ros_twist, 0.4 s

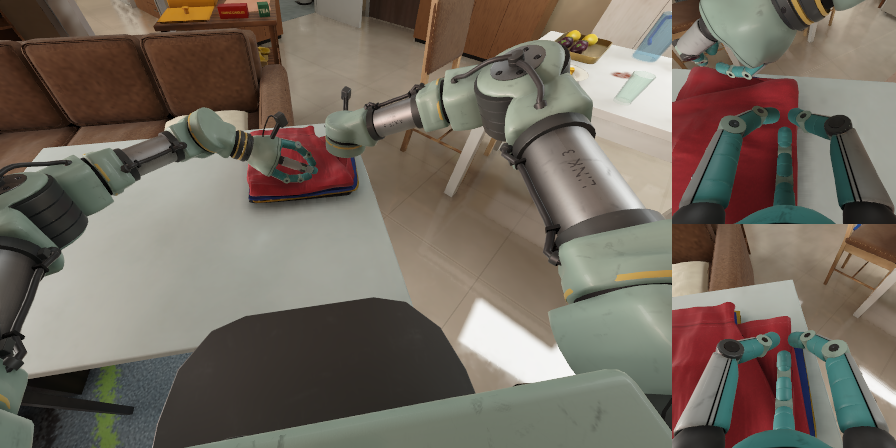R 745 -130 94, 81 -13 -57, -42 -80 -43, 15, tips 0 -14 147, 12 7 147, -16 9 148. L 616 -25 98, 8 -84 -54, -84 -35 42, 16, tips 0 14 146, 13 -7 147, -17 -9 148. Base. Head -9 52. Camera 102 -11 531, 61 -9 -79, -15 -99 0

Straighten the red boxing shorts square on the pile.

right_twist: {linear: {x: -0.051, y: -0.019, z: 0.053}, angular: {x: 0.17, y: 0.15, z: -0.02}}
right_gripper: {position: 0.013}
right_thumb: {thumb_x: 0.000, thumb_y: 0.000, thumb_z: 0.000}
right_index: {index_x: 0.000, index_y: 0.000, index_z: 0.000}
right_middle: {middle_x: 0.002, middle_y: -0.001, middle_z: 0.000}
left_twist: {linear: {x: -0.020, y: 0.067, z: 0.041}, angular: {x: -0.06, y: -0.02, z: 0.20}}
left_gripper: {position: 0.013}
left_thumb: {thumb_x: 0.000, thumb_y: 0.000, thumb_z: 0.000}
left_index: {index_x: 0.000, index_y: 0.000, index_z: 0.000}
left_middle: {middle_x: 0.004, middle_y: 0.001, middle_z: -0.002}
cmd_vel: {linear: {x: 0.000, y: 0.000}, angular: {z: 0.000}}
head: {pan: 0.00, tilt: 0.00}
